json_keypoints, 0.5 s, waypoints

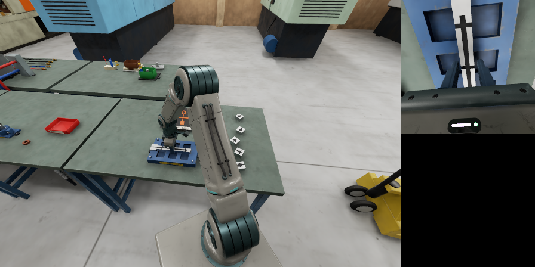R 557 42 49, 1 0 -100, -86 51 0, 34. Base. Camera -3 118 736, 64 -28 -72, -40 -92 0
{"arm": {"points": [556.2, 41.9, 168.6, 579.9, 28.1, 48.8, 533.7, 55.6, 48.5]}, "base": [0.0, 0.0, 0.000]}

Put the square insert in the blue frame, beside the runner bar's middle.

{"arm": {"points": [552.6, 37.3, 190.6, 575.6, 23.4, 70.7, 530.7, 51.1, 70.5]}}
